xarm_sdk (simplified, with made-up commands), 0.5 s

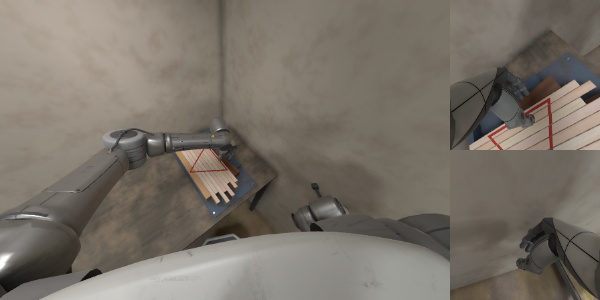R 195 -458 127, 10 -3 -99, -23 -97 1, 23, tips 15 31 134, 25 70 135, 7 70 135, -11 71 131. L 563 -93 104, -19 35 -92, -40 82 40, 44, tips 13 -18 134, 25 -79 136, 7 -78 135, -11 -80 132. Base. Head -10 54. Camera 125 -15 805, 57 -10 -81, -18 -98 0
right.set_servo_cartesian([195.3, -457.6, 126.6, 179.5, -6.1, -13.2])
right.set_gripper_position(190)
right.move_thumb(15.2, 30.6, 134.5)
right.move_index(24.7, 70.3, 135.5)
right.move_middle(6.8, 69.5, 134.8)
right.move_ring(-10.9, 70.9, 131.2)
left.set_servo_cartesian([562.7, -93.2, 104.4, 156.4, -0.7, -153.8])
left.set_gripper_position(358)
left.move_thumb(13.3, -18.5, 133.9)
left.move_index(24.8, -79.1, 135.5)
left.move_middle(6.6, -77.6, 135.2)
left.move_ring(-10.9, -80.4, 131.7)
base.move(0.0, 0.0, 0.0)
head.move(-10.3, 54.4)

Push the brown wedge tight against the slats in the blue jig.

right.set_servo_cartesian([195.1, -457.5, 126.7, 179.5, -6.1, -13.2])
right.move_thumb(15.8, 30.6, 134.5)
right.move_index(24.6, 71.0, 136.2)
left.set_servo_cartesian([481.6, -154.3, 100.6, 155.3, -3.7, -152.3])
left.set_gripper_position(219)
left.move_thumb(14.9, -26.1, 133.9)
left.move_index(24.8, -68.2, 135.6)
left.move_middle(6.6, -67.8, 135.2)
left.move_ring(-10.9, -68.4, 131.7)
